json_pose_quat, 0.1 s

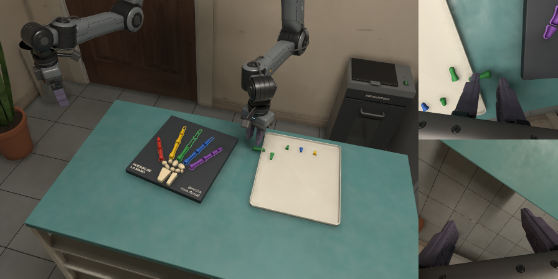R 583 -277 187, 0 1 -100, 52 85 1, 94. L 326 325 73, 0 0 -100, -19 -98 0, 27. Base. Camera 1099 608 892, -60 -36 -72, -51 86 0
{"right": {"position": [0.583, -0.277, 0.187], "rotation": [0.001, -0.270, -0.963, -0.003], "gripper": 0.094}, "left": {"position": [0.326, 0.325, 0.073], "rotation": [0.000, 0.995, -0.095, -0.001], "gripper": 0.027}, "base": [0.000, 0.000, 0.000]}

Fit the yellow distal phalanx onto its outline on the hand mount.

{"right": {"position": [0.583, -0.276, 0.187]}, "left": {"position": [0.297, 0.374, 0.073], "rotation": [0.001, 0.998, -0.058, -0.001]}}
